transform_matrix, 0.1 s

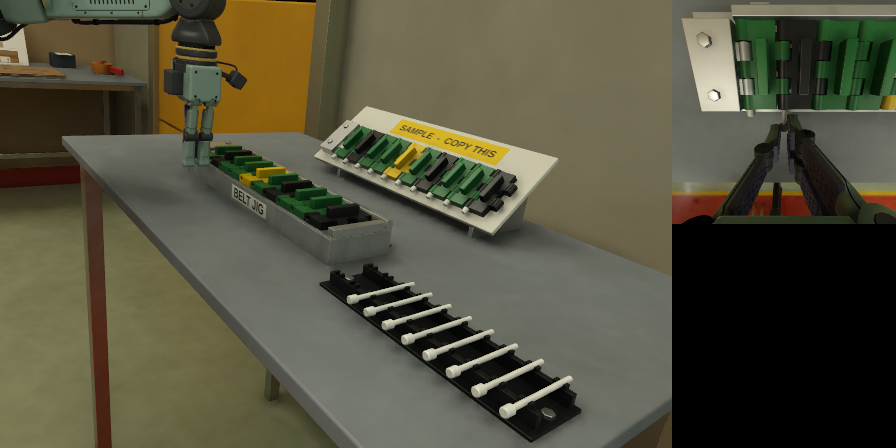R 595 96 52, -1 0 -100, -2 -100 0, 7. Base. Camera 243 -734 269, 59 73 -34, 80 -60 11
matrix: 1.000 -0.018 -0.007 0.595 -0.018 -1.000 0.001 0.096 -0.007 -0.001 -1.000 0.052; gripper: 0.007
base: 0.000 0.000 0.000

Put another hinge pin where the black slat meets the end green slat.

matrix: 1.000 -0.017 -0.006 0.595 -0.017 -1.000 0.001 0.096 -0.006 -0.001 -1.000 0.052; gripper: 0.018
